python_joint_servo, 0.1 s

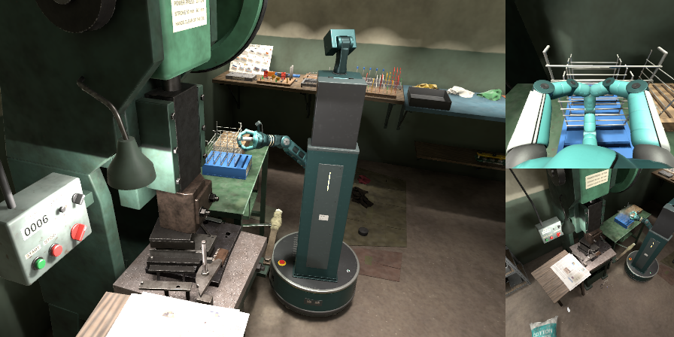R joints -104 -1 132 34 -31 91, -24 478 995, 7 99 -10, 87 -11 -48, 2, tips 0 -8 136, 8 5 135, -9 5 136. Torso joints 545. Base. Camera -1722 163 1754, 87 12 -47, 15 -99 3
arm.servo_j([-1.813, -0.022, 2.310, 0.585, -0.545, 1.589])
arm.gripper.move(0.002)
arm.move_thumb(0.000, -0.008, 0.136)
arm.move_index(0.008, 0.005, 0.135)
arm.move_middle(-0.009, 0.005, 0.136)
torso.move(0.545)
base.move(0.000, 0.000, 0.000)

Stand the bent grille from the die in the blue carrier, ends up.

arm.servo_j([-1.812, -0.044, 2.272, 0.646, -0.498, 1.519])
arm.gripper.move(0.000)
arm.move_thumb(0.000, -0.003, 0.133)
arm.move_index(0.003, 0.001, 0.131)
arm.move_middle(0.000, 0.000, 0.130)
